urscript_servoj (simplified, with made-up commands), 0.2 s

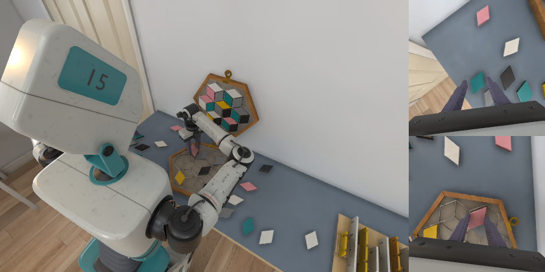R joints 82 13 -80 83 -98 97 4, 481 -19 55, 0 0 -100, 91 -42 0, 43. L joints 90 77 -93 109 -91 73 -2, 457 359 49, 20 -14 -97, -56 -83 0, 58. Torso joints 313. Base. Camera -75 -358 834, 62 31 -72, 45 -89 0
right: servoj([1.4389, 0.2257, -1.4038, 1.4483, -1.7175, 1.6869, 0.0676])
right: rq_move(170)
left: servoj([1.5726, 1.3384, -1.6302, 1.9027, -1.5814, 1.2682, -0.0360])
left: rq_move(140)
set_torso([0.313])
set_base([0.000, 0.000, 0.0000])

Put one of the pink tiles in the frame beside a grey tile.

right: servoj([1.4308, 0.2260, -1.4085, 1.4437, -1.7247, 1.6789, 0.0715])
right: rq_move(189)
left: servoj([1.5484, 1.3307, -1.6397, 1.8945, -1.6002, 1.2387, -0.0218])
